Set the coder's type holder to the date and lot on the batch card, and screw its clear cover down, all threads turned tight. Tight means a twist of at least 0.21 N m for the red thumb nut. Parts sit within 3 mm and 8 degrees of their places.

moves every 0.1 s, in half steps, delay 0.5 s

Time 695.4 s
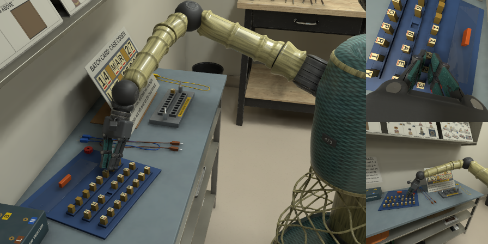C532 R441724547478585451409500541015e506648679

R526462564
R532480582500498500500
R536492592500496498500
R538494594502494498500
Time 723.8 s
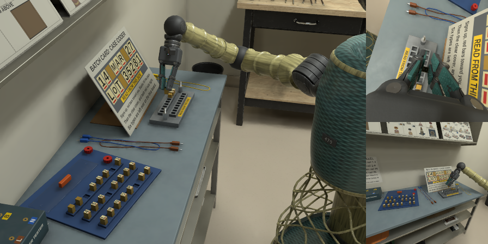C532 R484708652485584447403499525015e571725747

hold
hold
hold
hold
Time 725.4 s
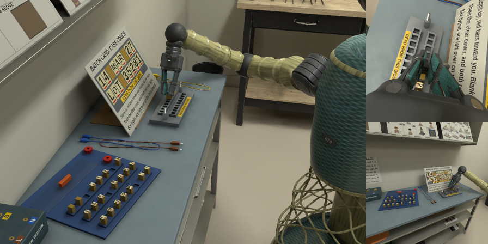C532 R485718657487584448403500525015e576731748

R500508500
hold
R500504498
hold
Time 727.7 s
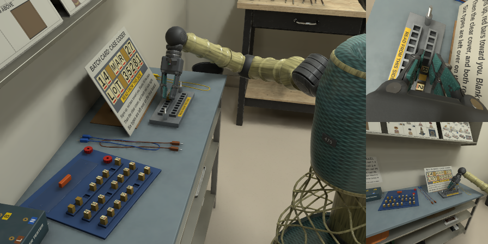C532 R486721657487584448403500525023e578732748

R486466444
R478482420502502500500
R475494404500504502500
R475500398500504502500
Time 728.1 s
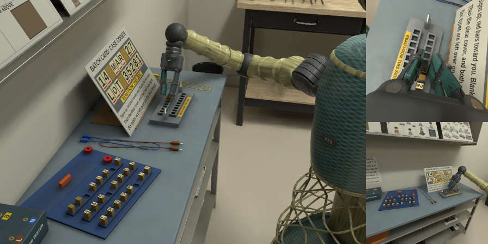C532 R485714656487584448403500525025e574728748

R475500398500504500500
R473500396498506500500
R471500396498506502500
R472500398498506502500
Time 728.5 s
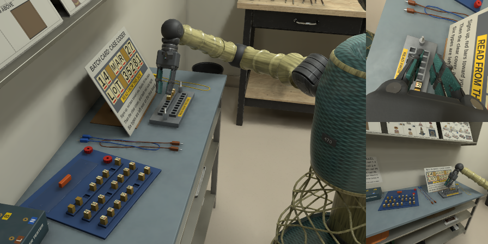C532 R480710640486585449404500526026e563714747

R471500398498506502500
R473502396498506502500
R473500396
R473500396498504500500
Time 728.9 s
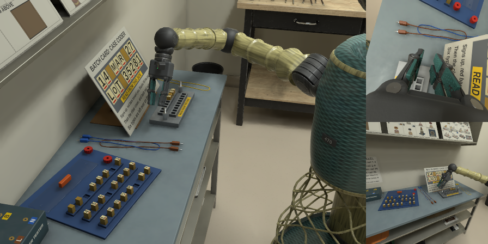C532 R474710617484585450405500530026e549692742

R473500396498506500500
R472502398500506502500
R472500398500506502500
R473500396498506502500
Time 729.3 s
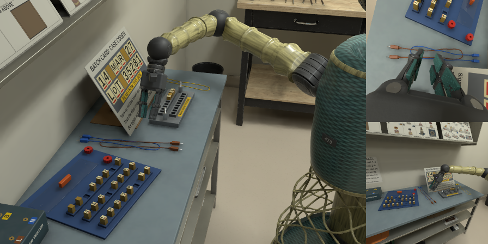C532 R468710595482585450406500533026e535668729

R473500394
R473502396498504502500
R473502398498506502500
R474508402
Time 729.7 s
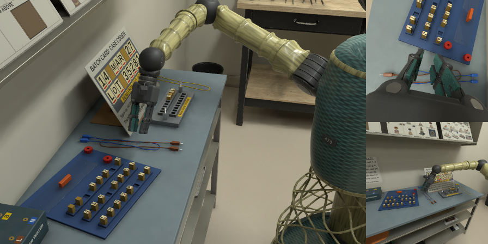C532 R461710573481585452407500537026e522649709

R476514410498502500500
R480522426498502500500
R484528448
R492526472
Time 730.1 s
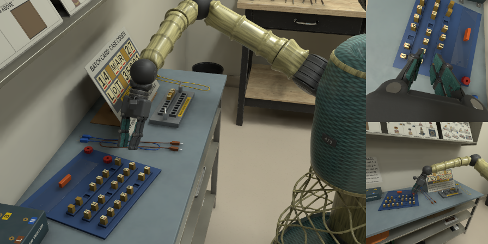C532 R455710550478585452409500541026e512639686

R496520490
hold
R500502500
R502500500
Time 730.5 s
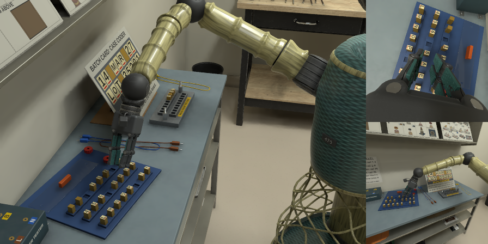C532 R451715534478585452409500541026e506637669

hold
hold
hold
R500508500
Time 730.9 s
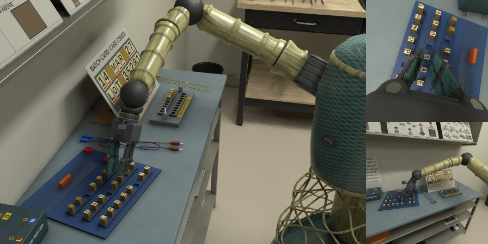C532 R450718532478585452409500542026e506638667

R500518502
R502526502
R502524502
R500516500
R500510500
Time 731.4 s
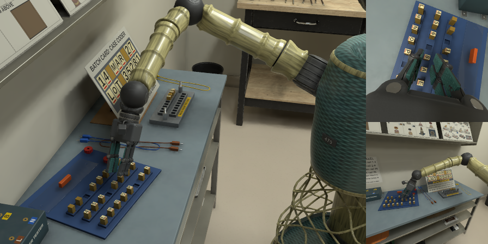C532 R450718533478585451409500542026e505638667

hold
hold
R502500498500500500483
hold
